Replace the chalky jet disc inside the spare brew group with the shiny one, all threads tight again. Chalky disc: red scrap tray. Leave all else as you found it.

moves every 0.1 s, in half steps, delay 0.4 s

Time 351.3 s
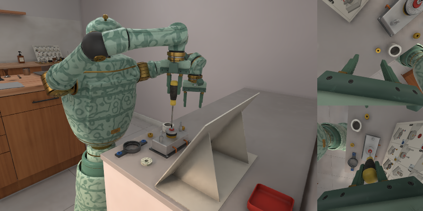C518 R516546439500600499598500482029e449502416 L544576480500600500401500514064e552525551

R498500500502384500500
R498498500502384500500
R498498500500384498500
R498498500500384498500
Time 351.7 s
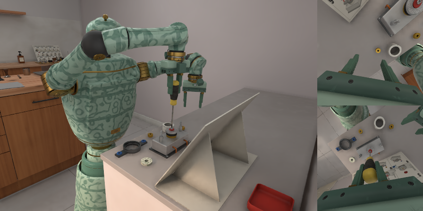C518 R516546439500600499578501563029e448501416 L544576480500600500401500514064e552525551

R498498500500384500500
R498498500502384502500
R498500502502384502500
R498500500500384500500
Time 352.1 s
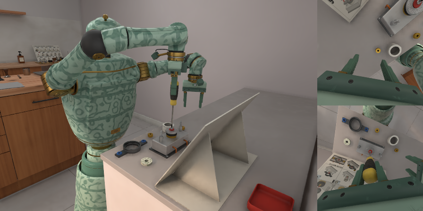C518 R516547439500600500504500600029e448501416 L544576480500600500401500514064e552525551

R500498500500384500500
R500498500500390500500
R498506500500430500500
R498512500
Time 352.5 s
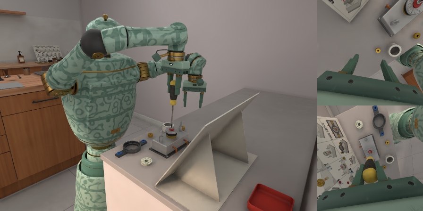C518 R516547439500600500427500569029e448500416 L544576480500600500401500514064e552525551

R498512500
R500508500500508500500
R500506500500542500500
R500506500500582500500
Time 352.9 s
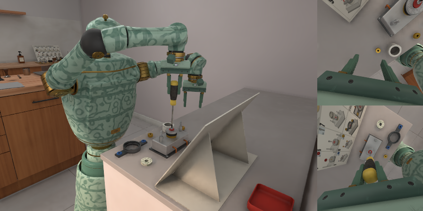C518 R516547439500600499400500503029e448500416 L544576480500600500401500514064e552525551

R500506500498602500500
R500506500498606500500
R500508500498606500500e506510495
R500508500498606500500
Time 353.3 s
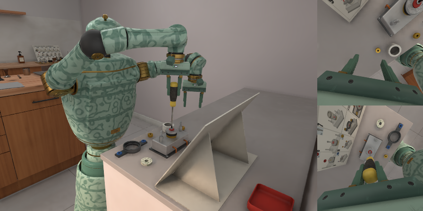C518 R516548439500600500401500514029e448501416 L544576480500600500401500514064e552525551

R500508500500608500500
R500508500500608500500
R500508500498608500500
R500508500498606500500
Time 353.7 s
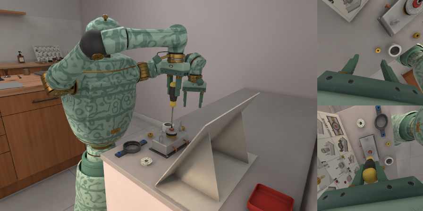C518 R516548439500600500437500578029e448502415 L544576480500600500401500514064e552525551

R500508500498606500500
R502508500500600500500
R502508500500564500500
hold
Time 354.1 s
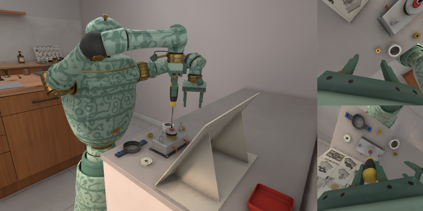C518 R516548439500600500509500600029e448502415 L544576480500600500401500514064e552525551

R500508500
hold
R500506500
R500496500
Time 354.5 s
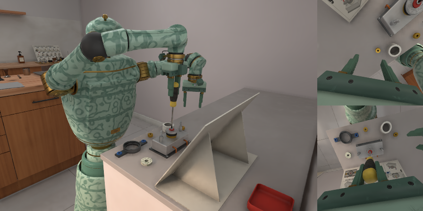C518 R516548439500600500568500574029e448503415 L544576480500600500401500514064e552525551

R500486500500492500500
R500484500500452500500
R498492502500406500500
R498498502500384500500
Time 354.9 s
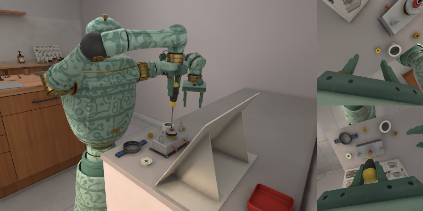C518 R516548439500600500569500572029e448503415 L544576480500600500401500514064e552525551

R498500500500380500500
R498498498500378500500
R498498500502378500500
R500498500502378500500
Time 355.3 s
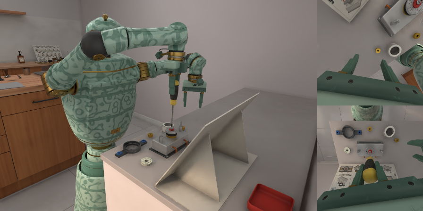C518 R516546439500600500539500592029e448501416 L544576480500600500401500514064e552525551

R500498500502378500500
R498498500500380500500
R498498500500378500500
R498500500500378500500
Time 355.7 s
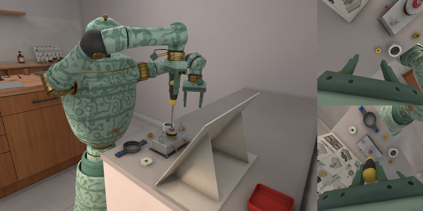C518 R516546439500600500453500588029e448501416 L544576480500600500401500514064e552525551

R500500500502378500500
R500500500502380500500
R498500500500388500500
R498506500500428500500
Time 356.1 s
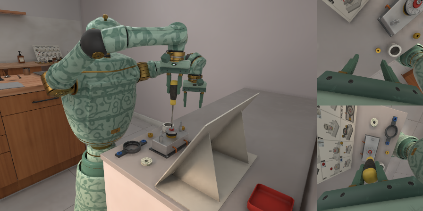C518 R516546439500600500402500519029e448500416 L544576480500600500401500514064e552525551

R498510500500472500500
R498512502
R500508500500506500500
R500506500498542500500
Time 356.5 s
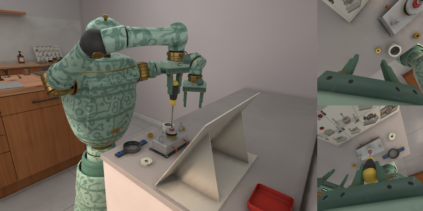C518 R516547439500600500422500437029e448500416 L544576480500600500401500514064e552525551

R500506500498582500500
R500506500498602500500
R500506500500604500500
R500506500498606500500
